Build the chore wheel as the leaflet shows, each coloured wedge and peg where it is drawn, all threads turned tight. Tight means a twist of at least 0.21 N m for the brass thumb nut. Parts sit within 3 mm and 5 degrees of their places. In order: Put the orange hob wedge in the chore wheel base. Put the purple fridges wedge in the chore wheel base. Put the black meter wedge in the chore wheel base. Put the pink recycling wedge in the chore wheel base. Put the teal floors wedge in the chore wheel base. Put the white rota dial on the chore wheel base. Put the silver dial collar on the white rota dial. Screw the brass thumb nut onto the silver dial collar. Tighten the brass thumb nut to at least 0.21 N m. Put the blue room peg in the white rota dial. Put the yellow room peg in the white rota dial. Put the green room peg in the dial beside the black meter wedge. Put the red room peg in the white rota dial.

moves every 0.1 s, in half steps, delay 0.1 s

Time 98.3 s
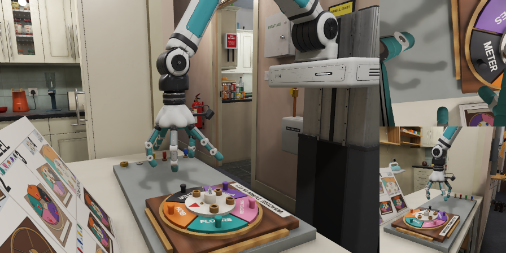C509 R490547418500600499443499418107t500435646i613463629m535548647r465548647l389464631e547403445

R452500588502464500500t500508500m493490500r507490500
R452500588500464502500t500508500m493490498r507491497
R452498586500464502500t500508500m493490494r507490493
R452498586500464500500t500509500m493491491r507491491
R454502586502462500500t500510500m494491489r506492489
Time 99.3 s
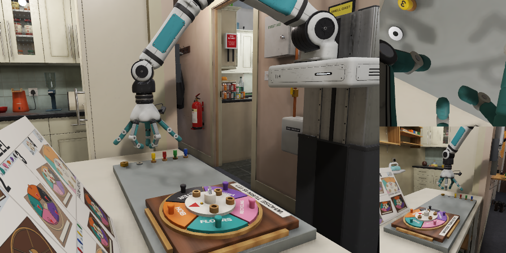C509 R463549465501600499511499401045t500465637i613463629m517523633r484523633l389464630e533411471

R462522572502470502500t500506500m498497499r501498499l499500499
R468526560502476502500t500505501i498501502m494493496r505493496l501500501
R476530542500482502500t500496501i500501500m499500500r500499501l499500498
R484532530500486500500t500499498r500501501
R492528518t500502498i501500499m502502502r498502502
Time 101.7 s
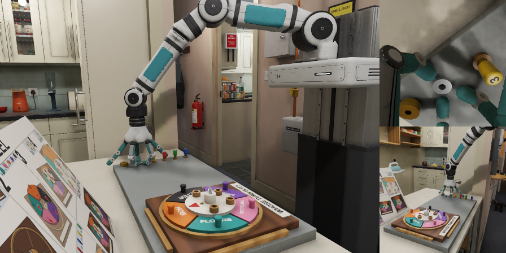C509 R453571483500600499537499407036t500474632i613464629m516520633r485521633l391465633e524435481

R502504500m500501500
hold
Rt500499501
Rt500501501m499500501r500499501
Rt500504501m497497501r502496501
Rt500508501m495494501r505493501
Rt500510500m493491500r506491500
Rt500506496i498500502m496495496r504495496l498499498
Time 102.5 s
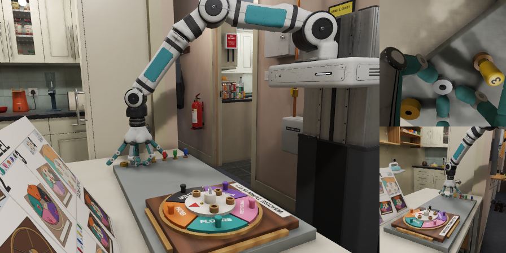C509 R453571483500600499537500407029t500478632i613464629m514518632r487518633l391465633e524435481

Rt500512490i494502505m493490491r507490491l501500500
Rt500516486m490487487r509487487l504501503
Ri494502505m491488490l505501504
R502500500i494502505m491487489l504501503
Ri494502505l503501502
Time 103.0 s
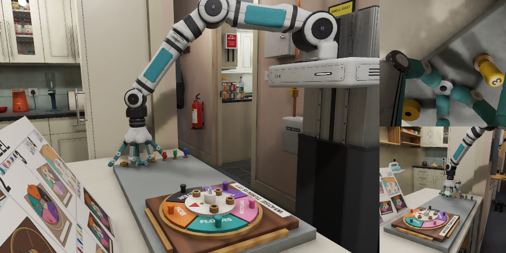C509 R453571483500600500537500407019t500483631i610465632m511515631r490514631l396466637e524435481

Ri494502505l503501502
R504498500m490487489
R506484500
R506462500i494501505l502500501
R504428498500498500500i494502505m490487488
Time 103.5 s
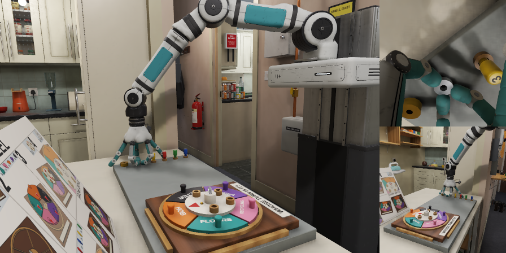C509 R453570483500600500537500407019t500483631i606466636m511514631r490514631l399468639e524434481

R508406490500496500500i494502504r509487489
R528418452500488500500i497501502
R550446414500478500500
R564474392500472498500i497501502
R569490384500470498500
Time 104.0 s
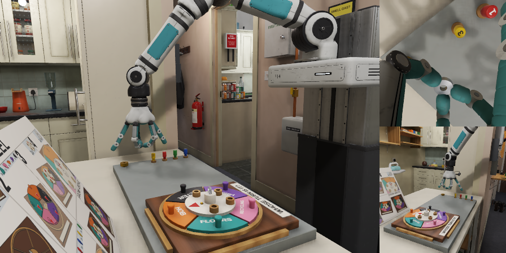C509 R458551473499600500545500411019t500483631i599468640m511514632r490514631l405469643e531416476

R571498382500470500500
R571498382500470500500
R571498384498470500500
R569498384498470500500
R569498384500470498500
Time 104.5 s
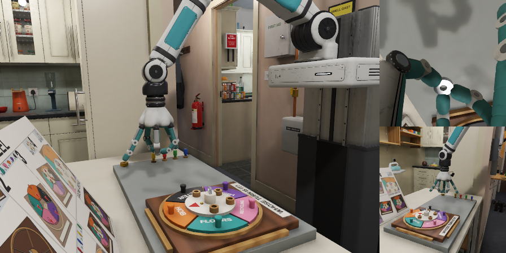C509 R477550441499600500569501428019t500483631i596469642m511514632r490514631l405469643e539407458

R569498384500470498500
R571500384498470500500
R571498384498470500500
R569496386498470498500
R564498392498472498500
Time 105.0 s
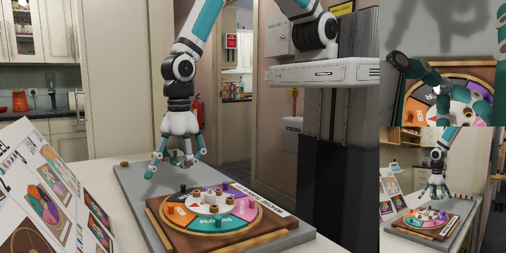C509 R497550408499600501587501450019t500483631i596469643m511514632r490514631l405469643e548405440

R556500406498476500500
R546502424498480500500
R532506448498486500500
R520510468498490500500
R510506486
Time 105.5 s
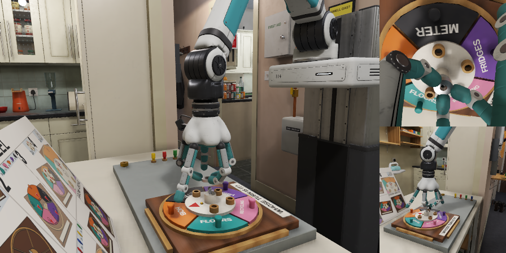C509 R511551384499600500595501470019t500483631i596469643m511514632r490514631l405469643e556407427

hold
hold
hold
Rm490486487r508487489
hold
R500498504
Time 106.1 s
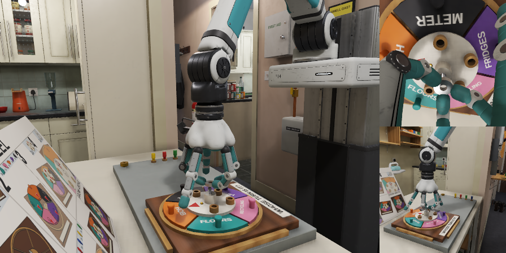C509 R512552382500600500596500472019t500483631i596469643m511514632r490514631l405469643e556408426

hold
R500498504
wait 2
R500502502
R500504502
R500508502
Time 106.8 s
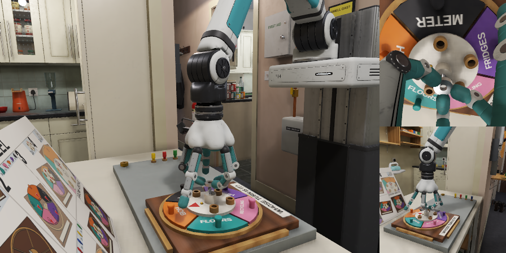C509 R512552382500600500596500472019t500483631i596469643m511514632r490514631l405469643e556408426

R502512502
R502512502
R502512502
R502510504
R502506504
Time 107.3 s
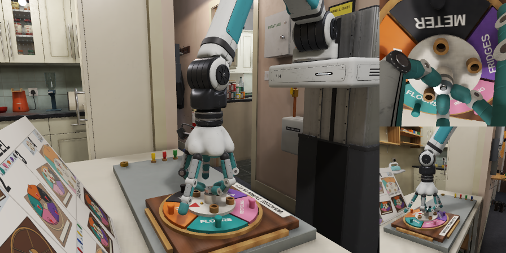C509 R512556382500600500596500472019t500483631i596469643m511514632r490514631l405469643e555411425

hold
R500498502
hold
hold
Rt500512490m493489491r506490493l496499498
Rt500504497m497496497r502496498l499500499
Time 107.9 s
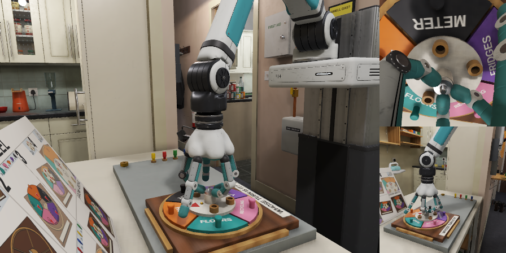C509 R512557382500600500596500472019t500483631i596469643m511514631r490514631l405469643e555412425

Rt500499500m500501500r500501500l501500500
Rl501500501
Rt500499500m501501500r499501500
Rt500499500m501501500r499501500
Rt500496500i503499498m502503500r498503500l498500499
Rt500493500i508497495m504505500r496505500l493498495
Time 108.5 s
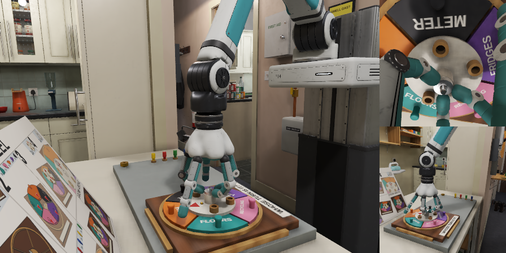C509 R512557382500600500596500472023t500481632i596469643m512516632r489516632l404469643e555412425

Rt500494501i509497493m503504501l491497494
Ri509497493r498503501l489496491
Ri509497493r499501501
R502488502i508497493l494498495
R502476502i506498495l494498495
